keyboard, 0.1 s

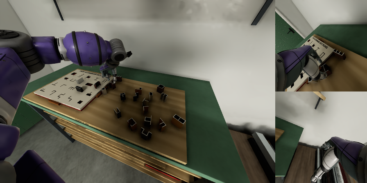R 422 26 -7, 0 100 0, 67 0 74, 96, tips 15 -12 123, 21 106 124, 4 106 125, -13 107 122. L -163 312 482, 0 100 0, 82 0 -58, 23, tips 15 -20 124, 15 -73 125, 7 -44 74, -10 -40 66. Base. Head 27 40. Camera 392, 0 64 77, 100 0 0

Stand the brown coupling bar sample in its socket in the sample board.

L> f5
